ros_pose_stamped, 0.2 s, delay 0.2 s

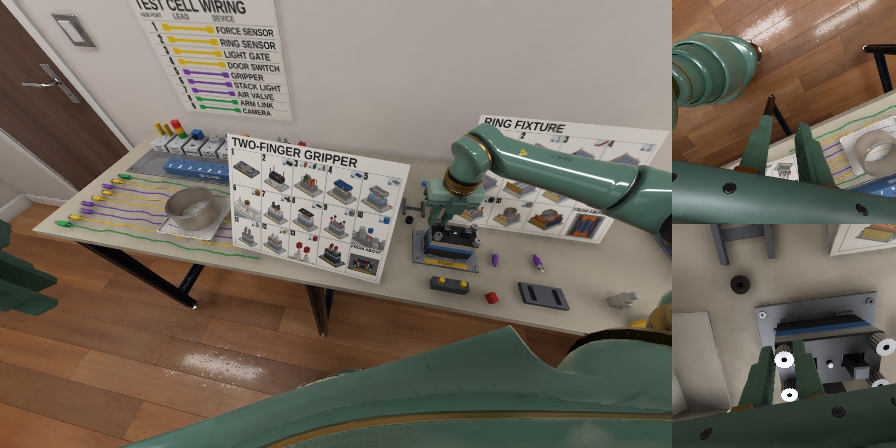R 406 -360 99, 0 0 -100, -33 -94 0, 20. L 305 295 296, 0 0 -100, 91 40 0, 25. Base. Camera 126 -19 552, 59 -15 -80, -25 -97 0
right_pose: {position: {x: 0.4064, y: -0.3603, z: 0.0989}, orientation: {x: 0.985, y: -0.170, z: 0.002, w: 0.002}}
right_gripper: {position: 0.0196}
left_pose: {position: {x: 0.3047, y: 0.2945, z: 0.2963}, orientation: {x: -0.546, y: -0.838, z: 0.000, w: 0.002}}
left_gripper: {position: 0.0247}
base: {forward: 0.0000, left: 0.0000, turn_left: 0.000}

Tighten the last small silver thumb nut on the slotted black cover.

right_pose: {position: {x: 0.4062, y: -0.3598, z: 0.0989}, orientation: {x: 0.996, y: 0.092, z: 0.000, w: 0.002}}
right_gripper: {position: 0.0322}
left_pose: {position: {x: 0.3042, y: 0.2948, z: 0.2963}, orientation: {x: -0.546, y: -0.838, z: 0.001, w: 0.001}}
